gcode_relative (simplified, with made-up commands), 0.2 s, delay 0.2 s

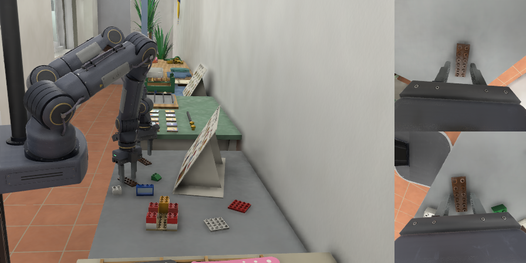R 338 20 22, 0 0 -100, 92 39 0, 46. L 463 215 38, 0 0 -100, -97 -25 0, 46. Base. Camera 16 -1290 619, 41 87 -29, 91 -41 4

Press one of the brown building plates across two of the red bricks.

T1 G91 G1 X0.0 Y0.6 Z-0.8
